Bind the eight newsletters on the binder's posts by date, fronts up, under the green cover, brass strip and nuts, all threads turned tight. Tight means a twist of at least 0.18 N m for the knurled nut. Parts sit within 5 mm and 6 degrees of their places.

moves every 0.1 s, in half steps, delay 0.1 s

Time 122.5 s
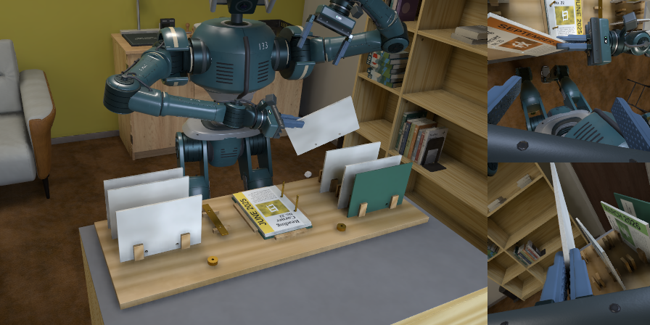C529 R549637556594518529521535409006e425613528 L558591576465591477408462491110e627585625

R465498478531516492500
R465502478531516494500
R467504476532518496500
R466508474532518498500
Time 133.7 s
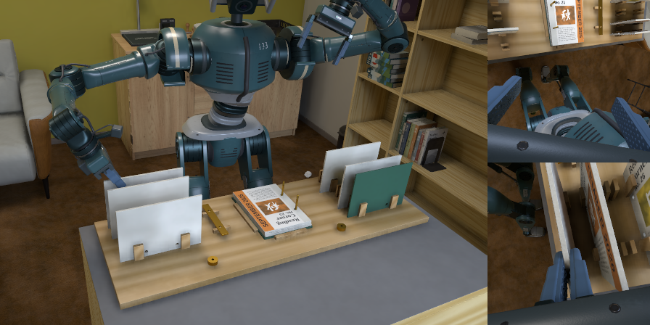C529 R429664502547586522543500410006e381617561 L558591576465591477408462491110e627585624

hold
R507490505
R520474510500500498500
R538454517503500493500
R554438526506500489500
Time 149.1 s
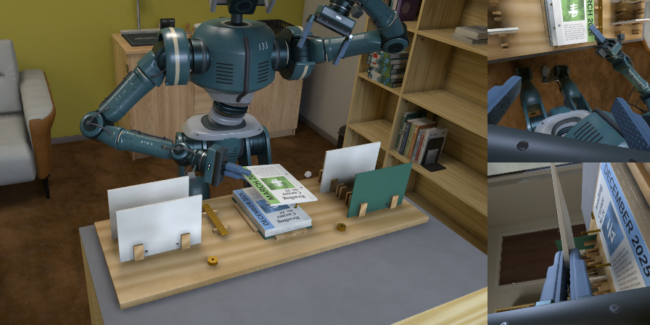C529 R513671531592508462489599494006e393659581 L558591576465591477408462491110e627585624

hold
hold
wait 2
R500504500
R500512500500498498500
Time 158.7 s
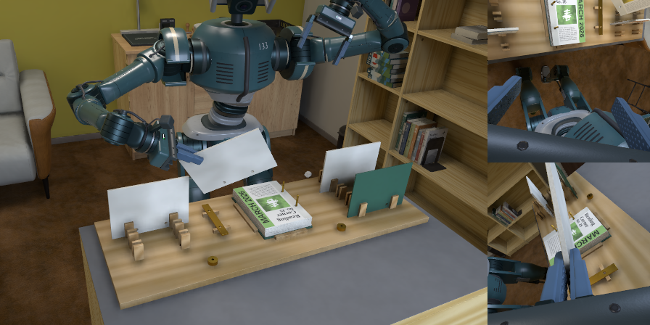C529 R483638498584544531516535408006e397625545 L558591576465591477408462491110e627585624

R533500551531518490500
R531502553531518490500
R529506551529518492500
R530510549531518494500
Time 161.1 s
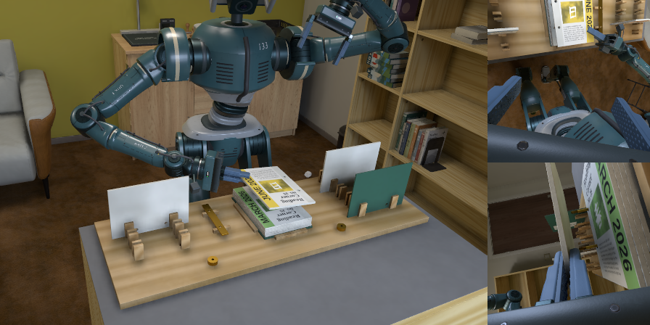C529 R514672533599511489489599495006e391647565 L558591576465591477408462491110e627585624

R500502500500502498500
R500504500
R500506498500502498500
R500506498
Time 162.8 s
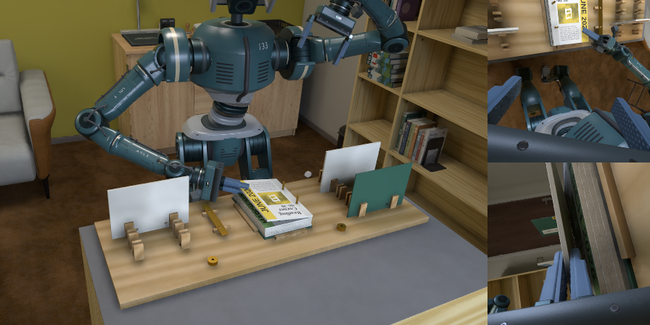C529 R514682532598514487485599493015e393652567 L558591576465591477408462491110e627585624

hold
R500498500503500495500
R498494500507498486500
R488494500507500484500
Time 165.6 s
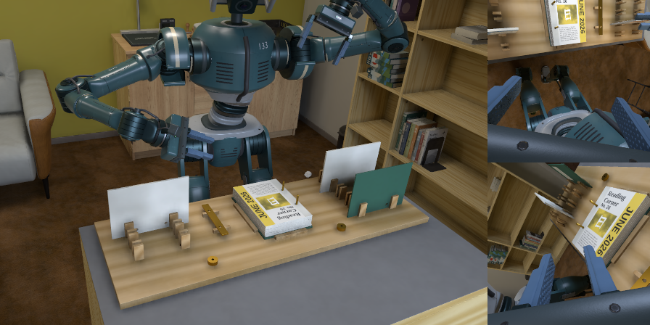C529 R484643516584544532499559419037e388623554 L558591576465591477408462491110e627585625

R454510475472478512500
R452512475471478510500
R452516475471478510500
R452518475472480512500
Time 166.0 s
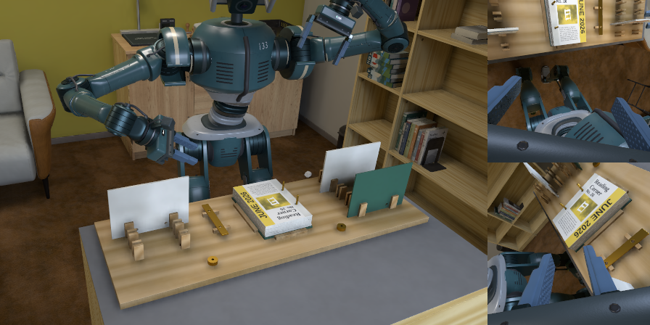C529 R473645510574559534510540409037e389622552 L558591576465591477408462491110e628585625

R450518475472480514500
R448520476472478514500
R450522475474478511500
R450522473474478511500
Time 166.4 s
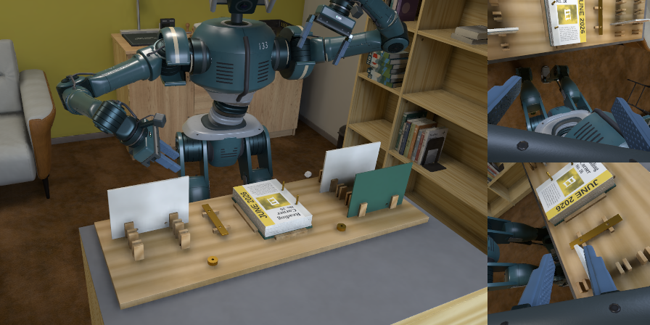C529 R462649505562572531523522405037e390621551 L558591576465591477408462491110e628585625

R447524472472478512500
R439530471472478512500
R428538465476480511500
R428540465481484508500
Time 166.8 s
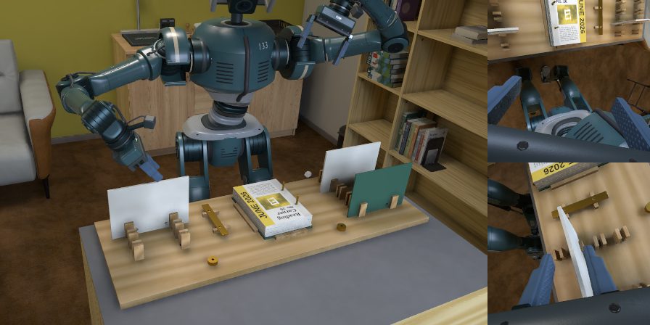C529 R449655498551583525538505408037e389620551 L558591576465591477408462491110e628585625

R439536469
R453530477496498501500
R466524482
R477516488
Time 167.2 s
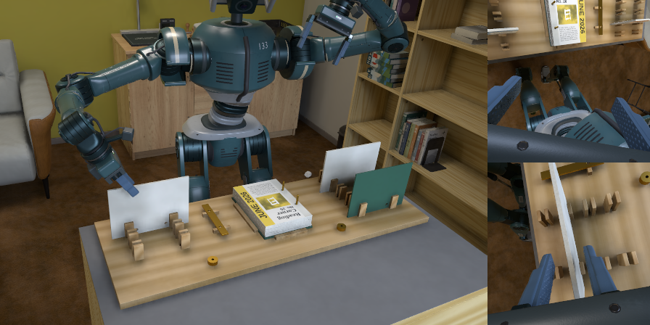C529 R436663492547585522543500410037e389621552 L558591576465591477408462491110e628585625

hold
hold
hold
hold
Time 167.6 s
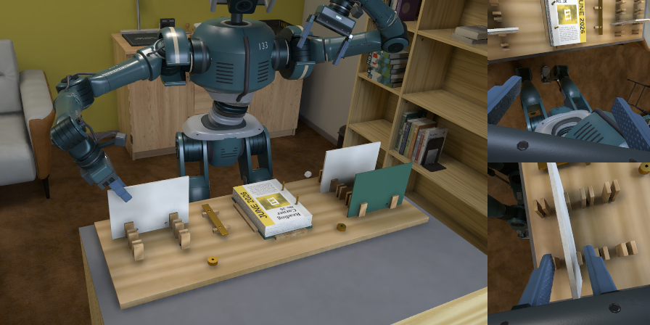C529 R435664491547585522543500410037e389621551 L558591576465591477408462491110e628585625

R500500498500500500485
R502500498500500500464
hold
hold
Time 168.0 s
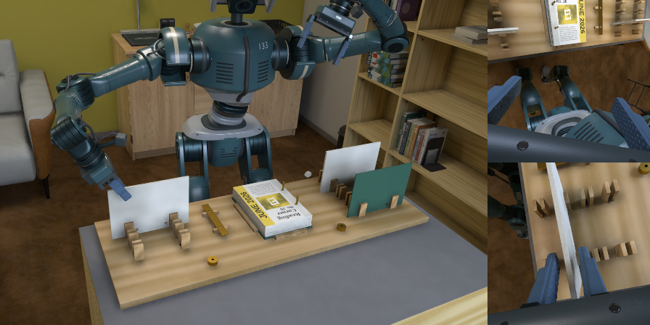C529 R435664491547585522543500410015e389621551 L558591576465591477408462491110e627585625

hold
hold
hold
R502496502
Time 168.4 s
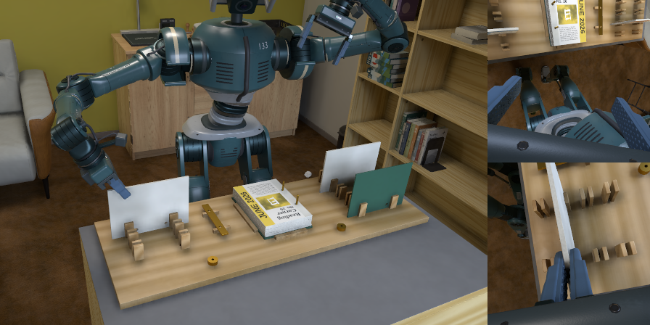C529 R435664491547585522543500410006e389621551 L558591576465591477408462491110e628585625

R512480508
R527462513502500498500
R545444522504500491500
R561434529509500482500
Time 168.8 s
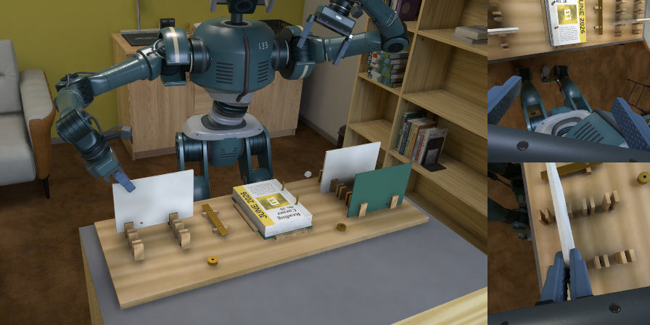C529 R441657494549584523543500410006e389620551 L558591576465591477408462491110e628585625

R566436534516504476500
R566446534521506473500
R559460529524510477500
R550470525527514480500
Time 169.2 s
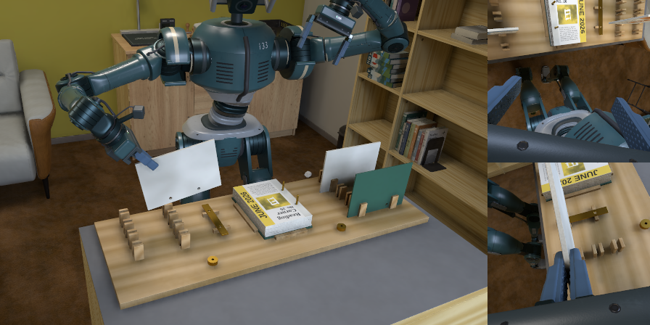C529 R455645501564570531539506408006e389620551 L558591576465591477408462491110e628585625

R543478522529516484500
R539484523530516486500
R537488521530516486500
R535490522530516488500
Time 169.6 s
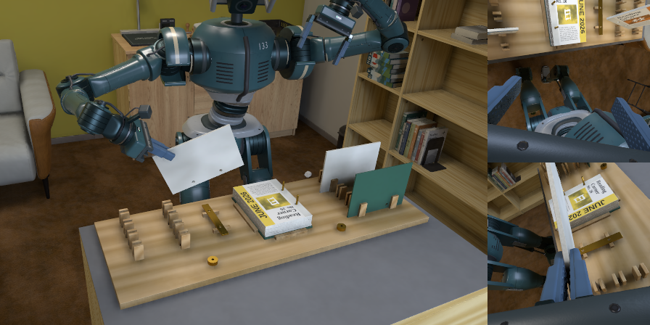C529 R464641506576554536528523407006e389622552 L558591576465591477408462491110e628585625

R537492523531516490500
R537496523531516490500
R537500523531516492500
R537502523531516492500
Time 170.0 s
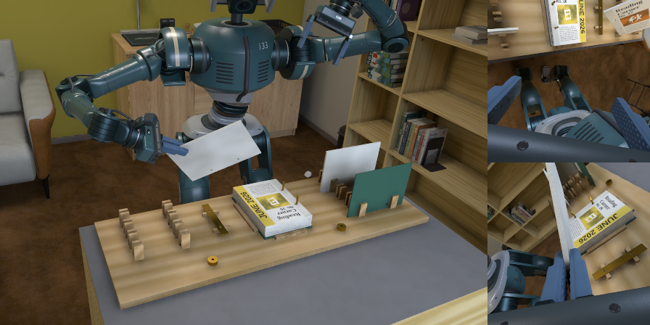C529 R472641511584540537519542411006e387623554 L558591576465591477408462491110e628585625

R538504525531518494500
R536508525532518496500
R536512525530518496500
R538514525530518496500
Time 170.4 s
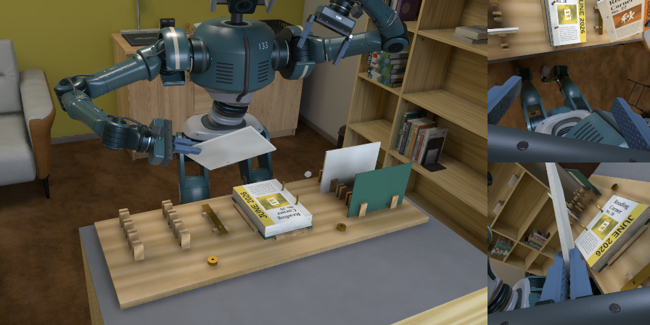C529 R481642516590529532508562422006e385624558 L558591576465591477408462491110e628585625

R537516523530518498500
R535520524530520498500
R535522524528520498500
R535524522528520498500
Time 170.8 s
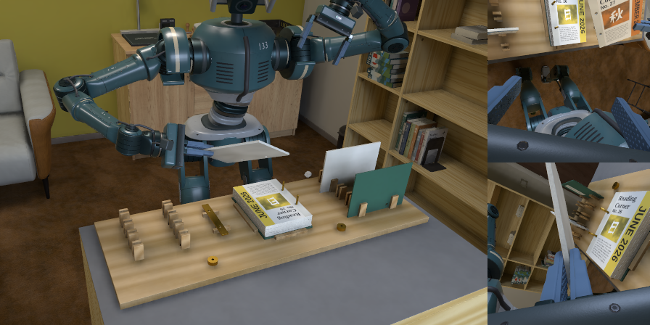C529 R489647521595521524498578437006e383625560 L558591576465591477408462491110e628585625

R535526520528520498500
R532528518528522498500
R532528516528522498500
R531530514528522498500
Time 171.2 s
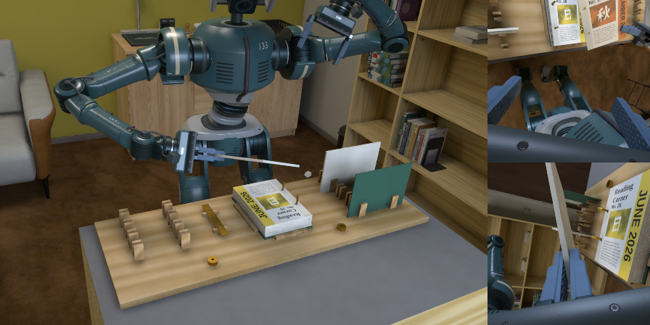C529 R496653525598517511490590457006e383628562 L558591576465591477408462491110e628585625

R533530514528522496500
R533530512527522495500
R533534512527522493500
R533538514527520493500
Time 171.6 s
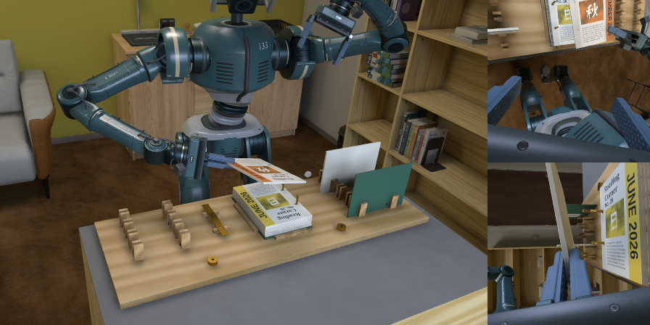C529 R504661528599513497487597479006e385634563 L558591576465591477408462491110e628585625

R536542515523518493500
R536544515517514495500
R529536513510508498500
R522528508504504499500
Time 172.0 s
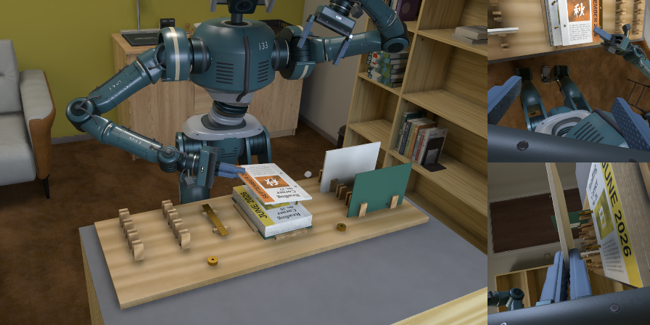C529 R511670532599511488489599494006e389645566 L558591576465591477408462491110e628585625

R513516505
hold
hold
hold
R500502500500498498500
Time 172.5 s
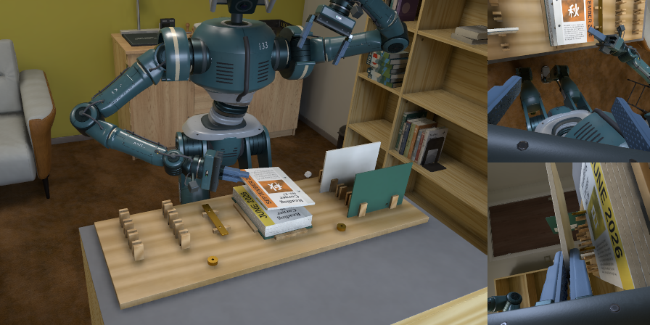C529 R513672532599511487489599495006e391647566 L558591576465591477408462491110e628585625

R500506500
R500508502
R500508502
R500510500
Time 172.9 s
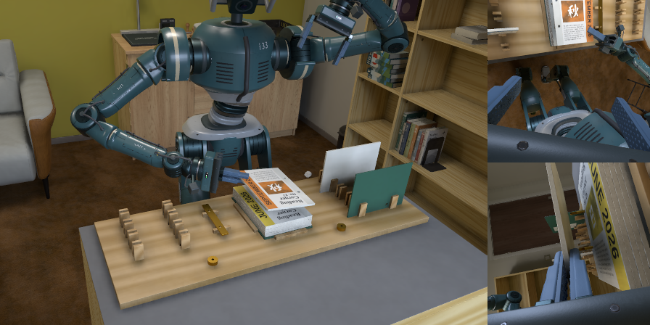C529 R513673533599510488489599494006e391648566 L558591576465591477408462491110e628585625

R500514500
R500518500
R500522500
R500524498
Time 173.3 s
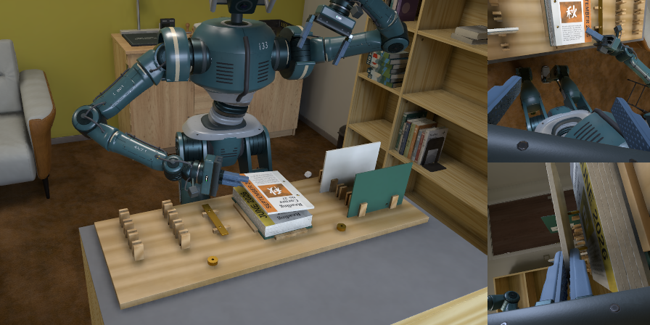C529 R513677533599510488489599494006e392650568 L558591576465591477408462491110e628585625

R500522500
R500512500
hold
hold
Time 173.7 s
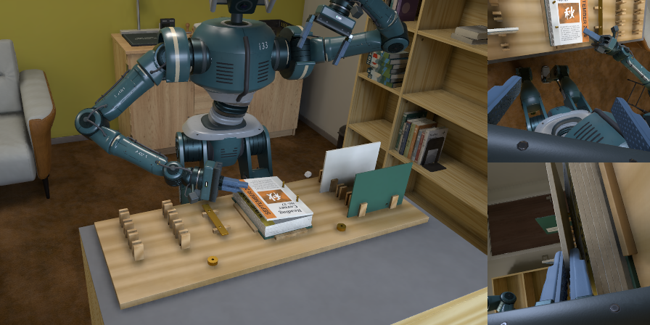C529 R513681533599510488489599494006e393652568 L558591576465591477408462491110e628585625

R500500500500500502513
hold
hold
hold
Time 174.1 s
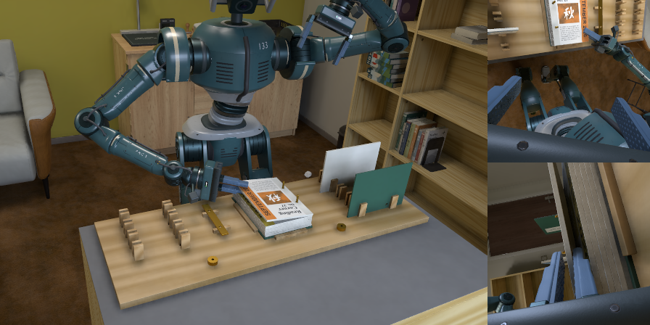C529 R513681533599511488488599494018e393651568 L558591576465591477408462491110e628585625

R498502500500500498500
R500498500503500493500
R496494501504500491500
R482494502503498493500
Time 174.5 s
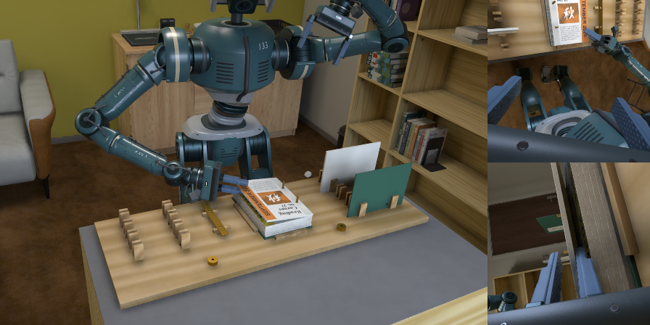C529 R513680533599509488491599495019e393652569 L558591576465591477408462491110e628585625

R466498503
R456504505
R454500505
R456484507e470476524
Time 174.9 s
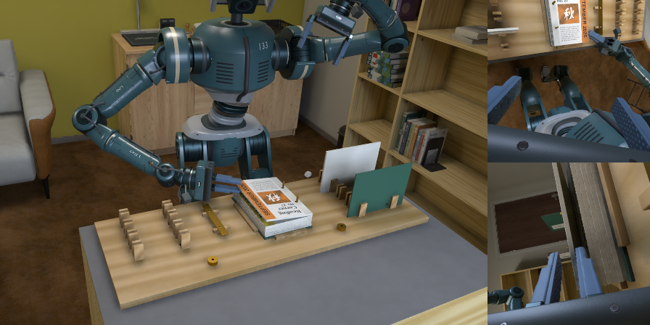C529 R505680534599506489493600497019e388649573 L558591576465591477408462491110e628585625

R467466509e471470518
R510454518494500501500
R555450528488500502518
R574450532479498506500
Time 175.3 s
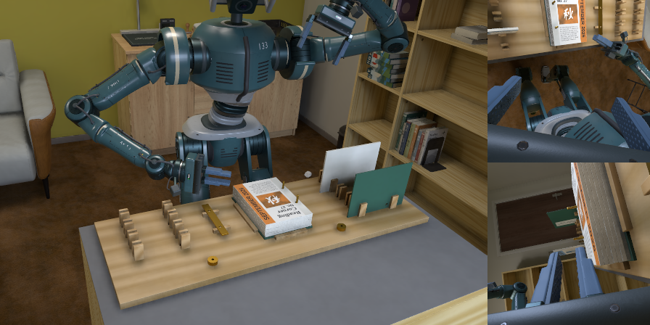C529 R503672537599506489493600493019e385646574 L558591576465591477408462491110e628585625

R572454533469496510500
R565458530465492509500
R560460525467488509500
R555462522467486509500
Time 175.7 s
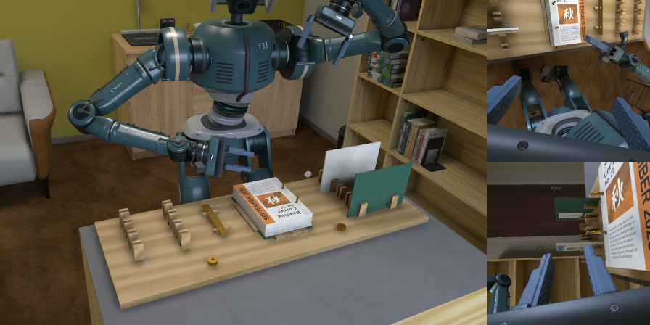C529 R519662543599510491488595471037e393643559 L558591576465591477408462491110e627585624

R555464522467484509500
R555468518467482509500
R554470516467482509500
R551474512469482508500
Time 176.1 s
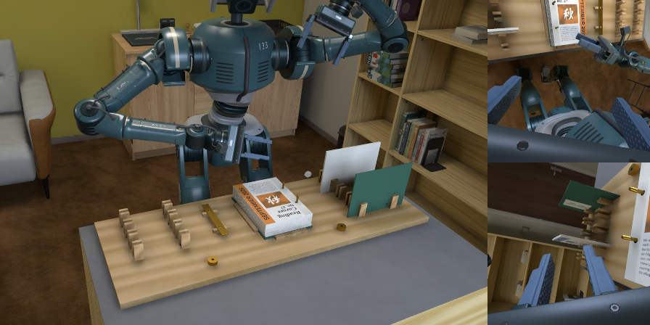C529 R531655547599515500487583446037e405632542 L558591576465591477408462491110e627585624

R551476510469480508500
R550478506469480508500
R550480506469478508500
R548484507469478510500
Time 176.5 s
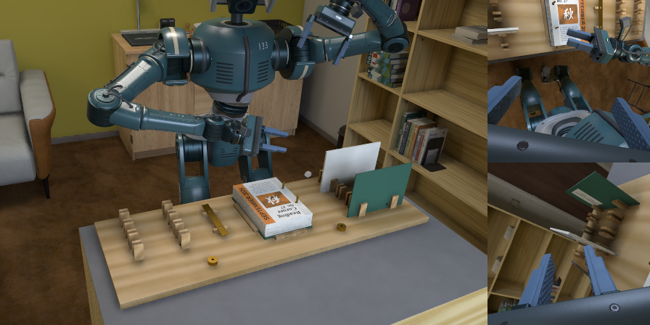C529 R542649549597523510492567426037e419617530 L558591576465591477408462491110e627585624

R546488507471480510500
R544492507471478508500
R542494508471478508500
R540498508471478510500
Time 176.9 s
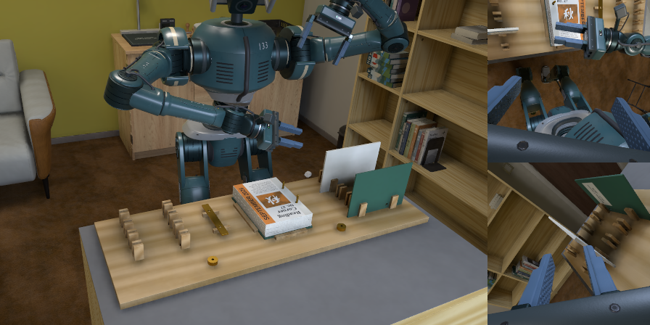C529 R553647550592533520502548413037e434602526 L558591576465591477408462491110e627585624

R538502509471478510500
R538504509471478510500
R536506509471478510500
R535510509473478509500
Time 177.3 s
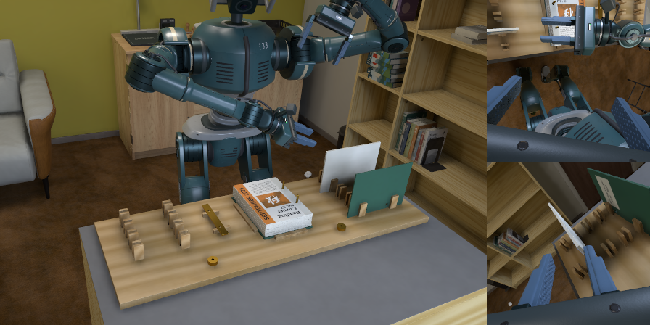C529 R560647552586543526513531406037e445593526 L558591576465591477408462491110e627585624

R533512510473478509500
R535516511471476510500
R537522513471476510500e565480518
R542530514473478509500
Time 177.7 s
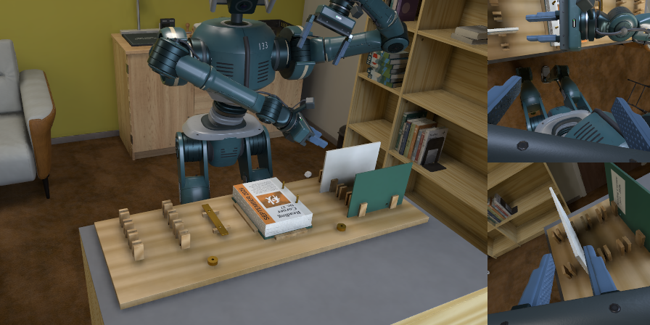C529 R569650554576557531531510405037e463584530 L558591576465591477408462491110e627585624

R546536517476480511500
R547542519484486509500
R543542520491494506500
R532536516
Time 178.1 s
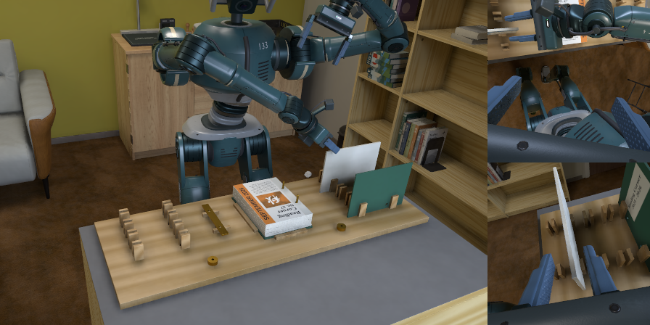C529 R579659558568567531543498409037e479585535 L558591576465591477408462491110e628585625

R523528512
R511514506
R504504501
hold
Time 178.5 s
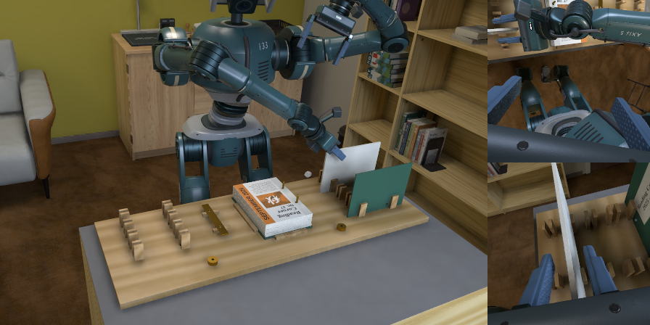C529 R583663560567568530543498410037e483588536 L558591576465591477408462491110e628585625

hold
R500498498500500500485
R502494498500500500464
hold
R500498500
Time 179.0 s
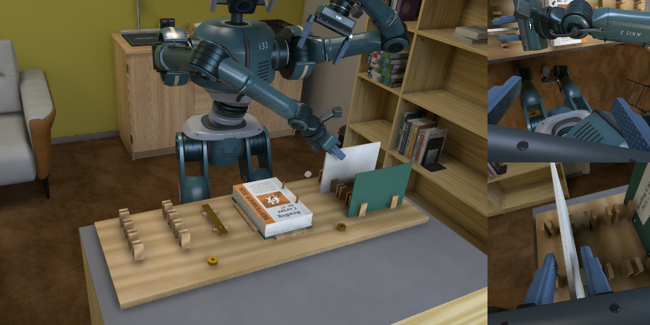C529 R584663559567568530543498410021e483587536 L558591576465591477408462491110e628585625

hold
hold
hold
R498498498
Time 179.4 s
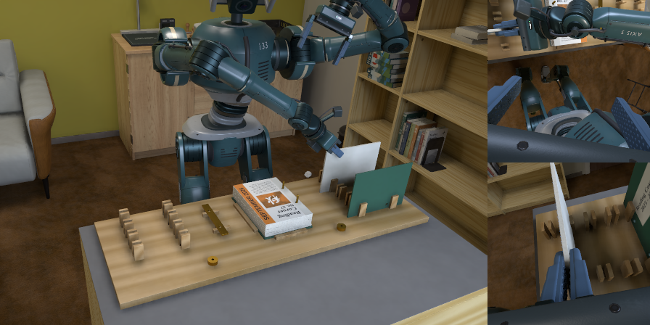C529 R584663560567568530543498410006e482587536 L558591576465591477408462491110e628585625

R486484493
R471464487499500496500
R455444480504498487500
R444432475510498480500
